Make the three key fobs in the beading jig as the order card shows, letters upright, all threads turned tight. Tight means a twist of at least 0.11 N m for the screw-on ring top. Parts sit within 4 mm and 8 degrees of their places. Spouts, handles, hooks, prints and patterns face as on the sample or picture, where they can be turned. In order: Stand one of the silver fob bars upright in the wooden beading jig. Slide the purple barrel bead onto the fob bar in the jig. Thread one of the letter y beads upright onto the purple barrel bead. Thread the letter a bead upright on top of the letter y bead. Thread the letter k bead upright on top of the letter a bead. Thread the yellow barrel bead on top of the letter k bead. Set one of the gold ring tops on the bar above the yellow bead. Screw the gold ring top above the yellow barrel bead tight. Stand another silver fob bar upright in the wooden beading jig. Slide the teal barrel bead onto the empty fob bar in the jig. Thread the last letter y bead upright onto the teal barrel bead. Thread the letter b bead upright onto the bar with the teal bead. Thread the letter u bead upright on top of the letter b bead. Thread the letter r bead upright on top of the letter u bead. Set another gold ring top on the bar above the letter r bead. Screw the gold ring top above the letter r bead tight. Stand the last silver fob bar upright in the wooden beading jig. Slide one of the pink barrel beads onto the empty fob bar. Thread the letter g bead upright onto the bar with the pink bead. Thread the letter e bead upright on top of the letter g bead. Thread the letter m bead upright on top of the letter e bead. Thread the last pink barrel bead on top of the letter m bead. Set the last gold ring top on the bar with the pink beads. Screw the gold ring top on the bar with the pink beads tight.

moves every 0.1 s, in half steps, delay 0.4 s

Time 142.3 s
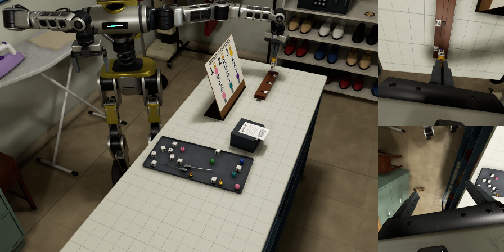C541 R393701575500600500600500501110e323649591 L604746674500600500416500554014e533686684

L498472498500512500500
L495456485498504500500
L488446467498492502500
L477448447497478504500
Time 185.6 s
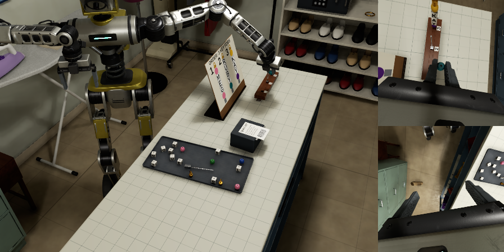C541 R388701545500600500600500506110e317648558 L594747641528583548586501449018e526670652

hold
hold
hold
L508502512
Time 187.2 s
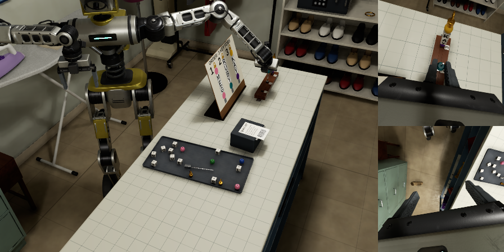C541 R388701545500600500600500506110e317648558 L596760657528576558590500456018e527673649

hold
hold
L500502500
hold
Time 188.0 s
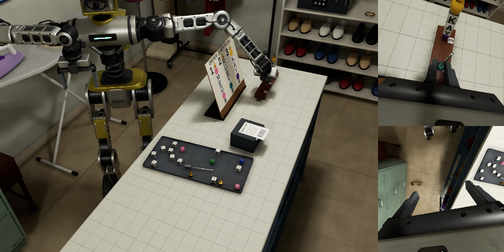C541 R388701545500600500600500506110e317648558 L596770657528576558590500456018e530678640

L498498498
L492490486
L485482473498502502500
L471476450493504505500
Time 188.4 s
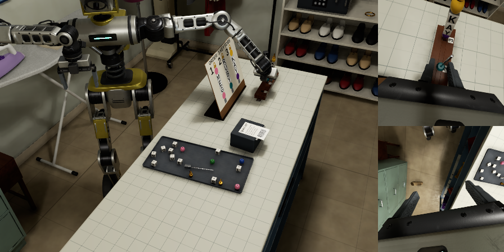C541 R388701545500600500600500506110e317648558 L596770657528576558590500456030e530678640

L460478431486506508500
L453492424480512510500e488486541
L451506426475516516500
L449514425472518517500
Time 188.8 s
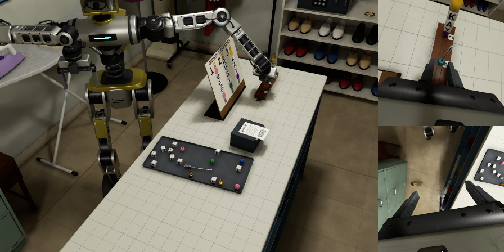C541 R388701545500600500600500506110e317648558 L593767652528578557589500455030e529677642

L445514423472520519500
L440512417474520519500
L438510417476522520500
L435508412478524518500e499508504
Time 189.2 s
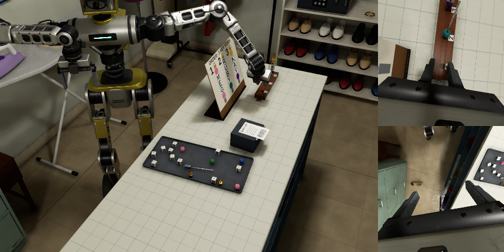C541 R388701545500600500600500506110e317648558 L583766636525588541585501447030e527673650

L434508410480524519500e500512502
L432506408482526519500
L430504409484528517500
L430502409489530516500
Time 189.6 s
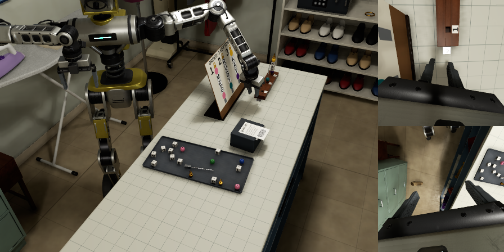C541 R388701545500600500600500506110e317648558 L570769618517597520575501434030e526672653

L429500411491530515500
L429500411494532511500
L431498414495534507500
L430498416497534506500
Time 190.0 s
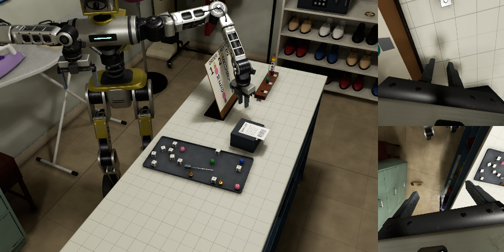C541 R388701545500600500600500506110e317648558 L555770598507600505560500420030e526675651

L430496418499534504500
L432496420500536502500
L435496423500538500500
L438496427499538496500
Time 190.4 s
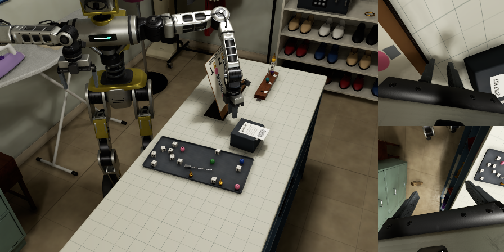C541 R388701545500600500600500506110e317648558 L540769579500600500538500408030e529677642

L442494432499536494500
L445494437499536494500
L448496439500536492500e492508435
L450496444498536491500
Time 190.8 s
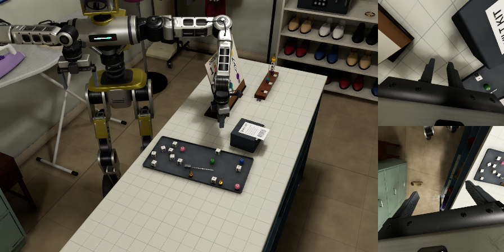C541 R388701545500600500600500506110e317648558 L525769562499600500511501401030e531681628

L451496448498536491500
L452498454498536489500
L454496455496536489500
L455496457496536491500
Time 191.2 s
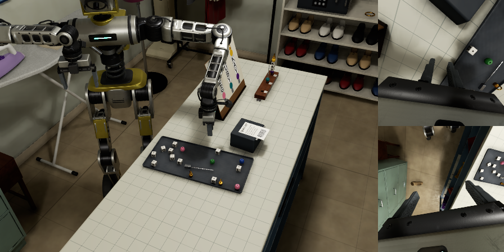C541 R388701545500600500600500506110e317648558 L513768548505600499484500401030e530685614

L457498459496536491500
L459498460494536491500
L460498464492536490500e484496464
L462498466491536492500e486496469
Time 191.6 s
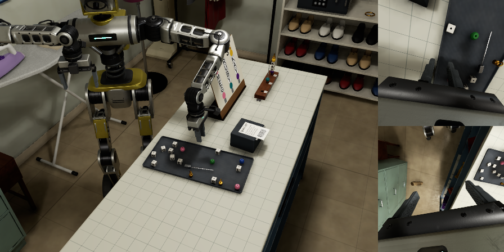C541 R388701545500600500600500506110e317648558 L503767538512599495458500409030e527686602

L461498468493536493500
L461500470493536495500
L460500472491536494500
L462502475491536494500
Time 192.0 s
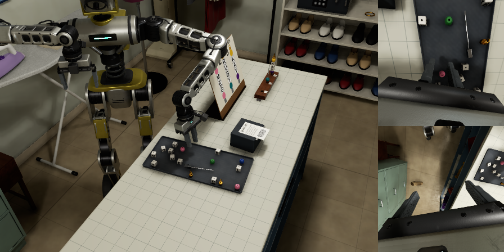C541 R388701545500600500600500506110e317648558 L494766529517598486435500424030e523687594

L460502476493536495500
L461502478493536497500
L463502479490536498500
L465504481492536499500
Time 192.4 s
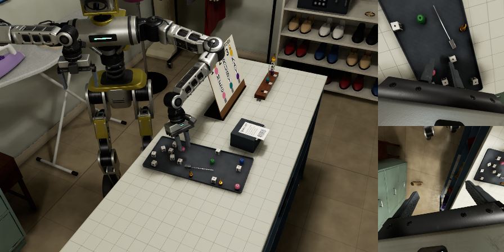C541 R388701545500600500600500506110e317648558 L486766523516596476417500445030e520688588

L463504483492536499500
L462504485492536499500
L468504488494534499500
L481502492496520499500
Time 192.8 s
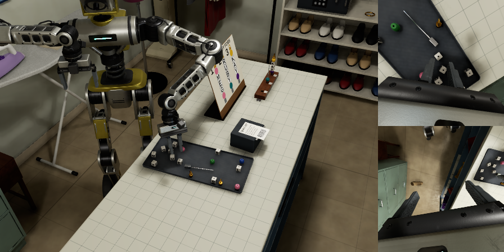C541 R388701545500600500600500506110e317648558 L478767518511594466405500470030e518689585

hold
hold
L498500502500502500500
L484502497498516502500e497494495
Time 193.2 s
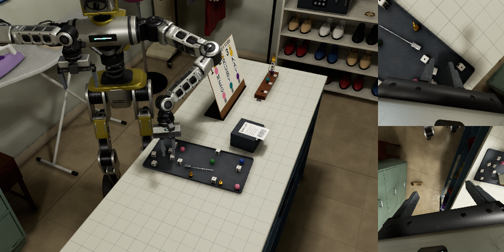C541 R388701545500600500600500506110e317648558 L470768515503592460400501495030e517690583

L471504492494530501500
L465506491494536501500
L465508493496536501500
L466508496496536501500
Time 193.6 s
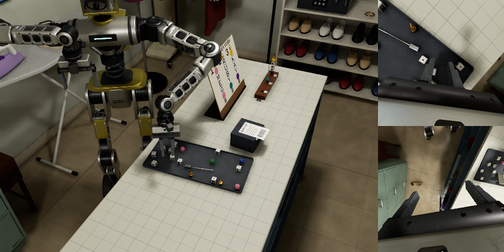C541 R388701545500600500600500506110e317648558 L469768515501592460400500498030e517690583

L466508498496538501500
L465508500496536501500
L470506498496534501500
L478506500498526502500
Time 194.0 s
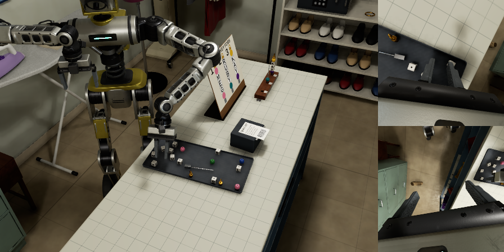C541 R388701545500600500600500506110e317648558 L462769513490590457403500524030e515690582

L486504499500516500500
L492502500500508500500
hold
hold
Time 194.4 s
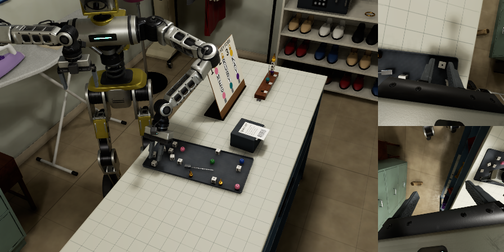C541 R388701545500600500600500506110e317648558 L455771513478588459412501548030e514690580

hold
L502514500500496500500
L502530500500492500500e491510492
L500536500500492500500
L500532500
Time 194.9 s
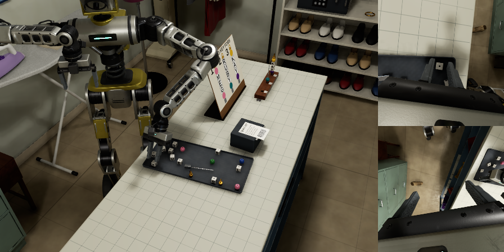C541 R388701545500600500600500506110e317648558 L453771513475588460415501553030e514690580

L500520500
hold
hold
L502500502500500500480
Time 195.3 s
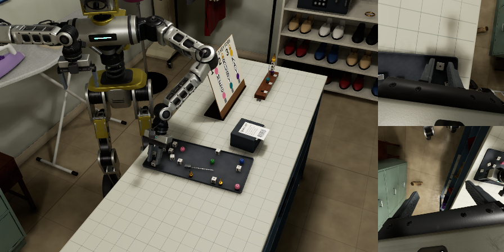C541 R388701545500600500600500506110e317648558 L454776513477588459413500549030e512692578

hold
L500500500
hold
hold
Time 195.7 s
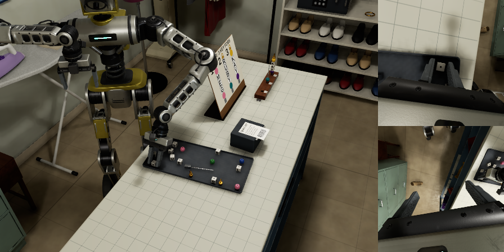C541 R388701545500600500600500506110e317648558 L454779513477588459413500549030e512694578

L500500500500500500504
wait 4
L500482500
L502464500502498500500
L511456504502492498500
L525460509505484497500
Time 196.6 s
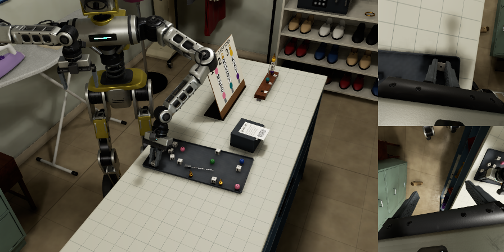C541 R388701545500600500600500506110e317648558 L454779513477588459413500549018e512694578

L539472511509474498500
L550486516511466496500
L555494521513464496500
L557494523513464496500e513488517
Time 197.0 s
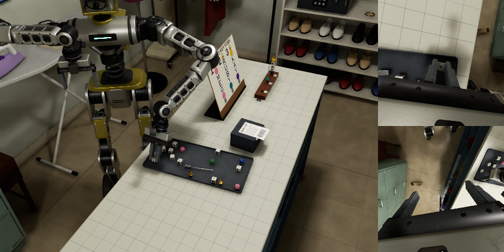C541 R388701545500600500600500506110e317648558 L456771514480589459411501545018e514691580

L556496525513464496500e513486517
L556498527513464498500
L558496529514464499500
L559496532514464501500
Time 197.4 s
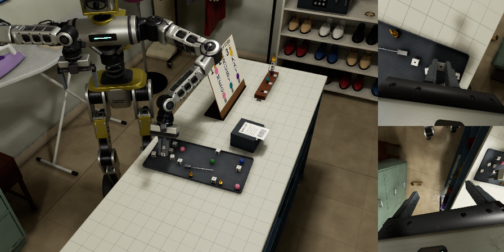C541 R388701545500600500600500506110e317648558 L466768518491593463402500522018e517688584

L559498534512464500500
L560500536512464502500
L562500538514464503500
L562500540514464503500
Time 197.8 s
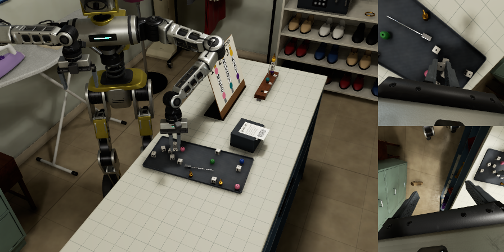C541 R388701545500600500600500506110e317648558 L479767524501596472400500495018e521686589

L563498542511464504500
L563500544511464506500
L564500549511464506500
L566502551509462506500
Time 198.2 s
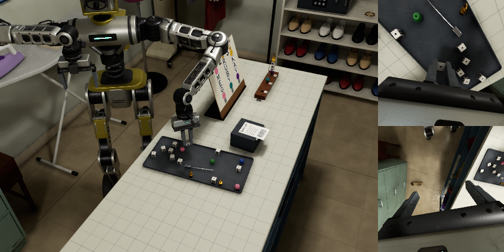C541 R388701545500600500600500506110e317648558 L492767532506598482405500468018e524685596

L567502553509462506500
L568502558509464506500
L570502560509464506500
L569502564507464507500
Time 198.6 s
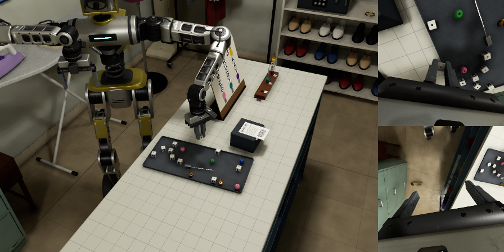C541 R388701545500600500600500506110e317648558 L506767542505600492418500443018e528684606

L571502566505462507500
L572502569503462505500
L574504573503462505500
L573504577503462505500e495492560
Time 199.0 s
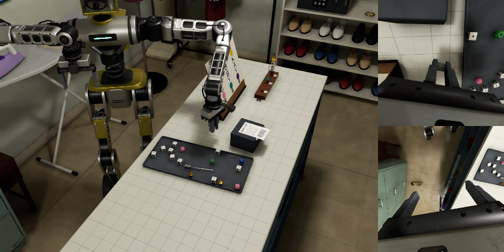C541 R388701545500600500600500506110e317648558 L521767555502600499437500423018e530683619

Re500500500 L575502579501462504500e492498562
L574500581502462502500
L572500583500462500500
L573500585500462498500
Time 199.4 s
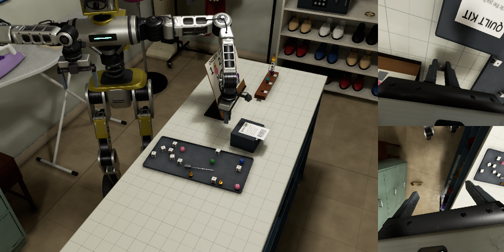C541 R388701545500600500600500506110e317648558 L536768570497600501461500408018e531681632

L571496585501462496500
L568494584501462494500e488498541
L566492582501464492500e487500538
L562490581502464490500e487500534
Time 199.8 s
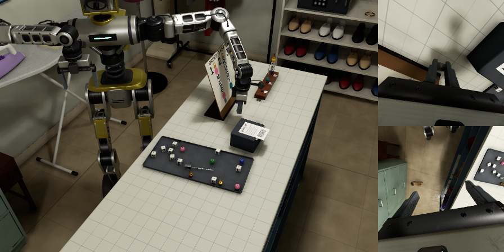C541 R388701545500600500600500506110e317648558 L552768588495600500490500401018e529680645

L558488578502464488500
L555486576504464489500
L549482572505464487500
L546482568507464487500
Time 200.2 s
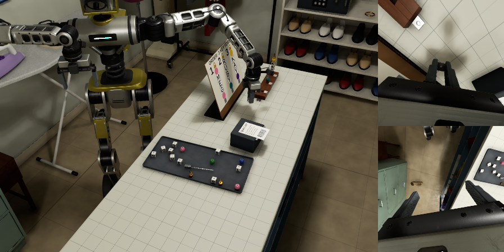C541 R388701545500600500600500506110e317648558 L567767606500600500518500402018e526679654

L542480567508464487500
L538478558508468487500
L522486537506480491500e494500511
L508496512e497506506
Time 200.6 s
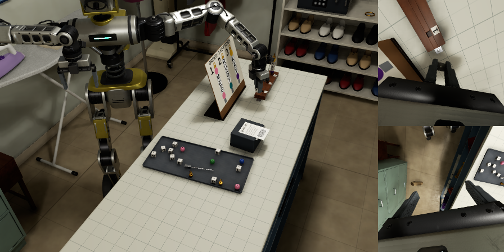C541 R388701545500600500600500506110e317648558 L578763623508600504544500410018e523677660

hold
hold
hold
hold
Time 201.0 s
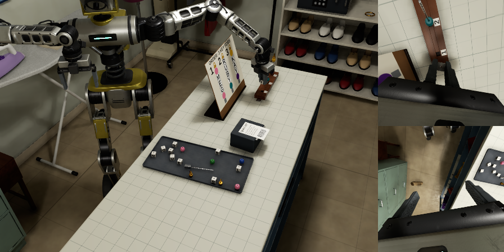C541 R388701545500600500600500506110e317648558 L585760633514598511560500420018e522675662

L512488523505486495500
L526478546508472489500
L528472554511466486500
L525470552515466487500
L523468549516466489500
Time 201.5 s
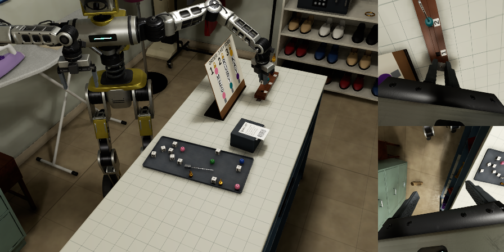C541 R388701545500600500600500506110e317648558 L585760633514598511560500420018e522675662

L520468545516466489500
L517468542516468489500
L513468537516470491500
L511476529513476494500
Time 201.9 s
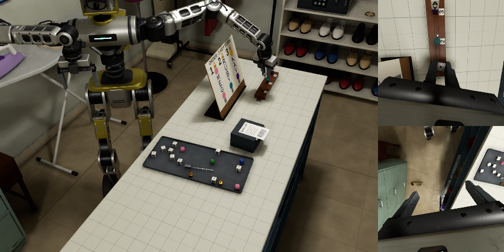C541 R388701545500600500600500506110e317648558 L590754643519595523577500436018e522672662

L507484518509484496500
L502492509
hold
hold
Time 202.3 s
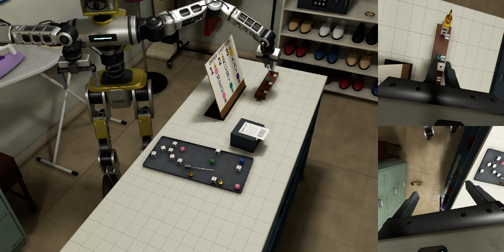C541 R388701545500600500600500506110e317648558 L594747652519590539590500457018e523670658

hold
L504502509
L509502516
L508504514
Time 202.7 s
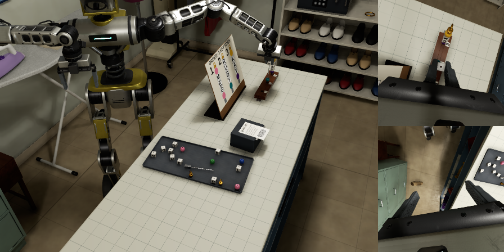C541 R388701545500600500600500506110e317648558 L595745655517588544593500463018e524670657

L503508505
L500518500
L500530500e505520497
L500550500e508524489
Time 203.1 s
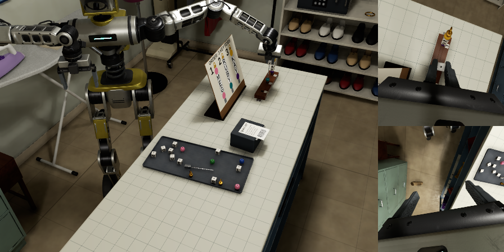C541 R388701545500600500600500506110e317648558 L596745657517588543593500463018e524670657

L502576498e515530476
L502586498e516534470
Re500500500 L502572502e511532472
L498542502500500500500
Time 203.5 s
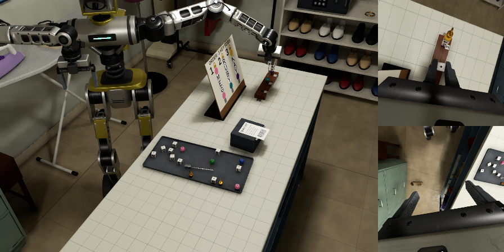C541 R387701545500600500600500506110e317648558 L596748658518588544593499463018e524672656

L498524502
L500512500
hold
L500500500
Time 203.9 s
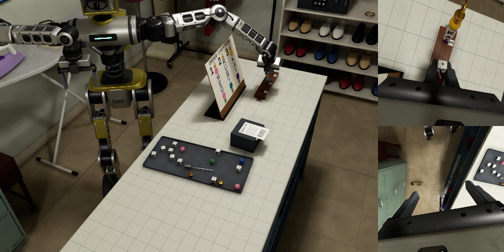C541 R388701545500600500600500506110e317648558 L596764658517588544593500463018e527678651

hold
L500498500
L501490504502500498500
L502480509507500497500
L502472509515500495500
L502470509524500490500
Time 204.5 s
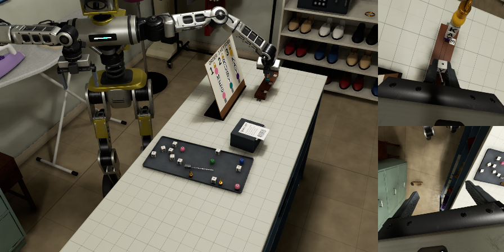C541 R388701545500600500600500506110e317648558 L596766658517588544593500463018e527679649

L503470507529500487500
L501468506531500488500
L500468508533500488500
L500468508533500488500
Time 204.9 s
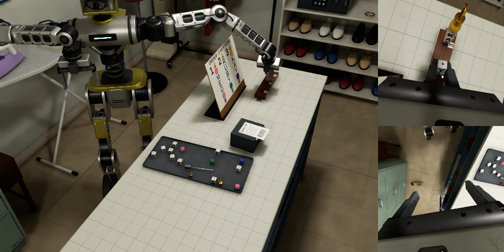C541 R388701545500600500600500506110e317648558 L597762660519585549593500463018e527677650

L501470506531500488500
L501472506529500489500
L499478504522500492500
L500486502513498494500
